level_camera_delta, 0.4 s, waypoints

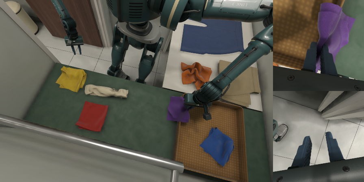R -407 794 602, -9 95 -30, -95 -17 -27, 29. L 311 648 159, 1 100 -7, -99 2 13, 9. Base. Camera 1530, 4 93 36, 100 -5 0

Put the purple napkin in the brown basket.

R500500500 L651550472494514491497 B500500500
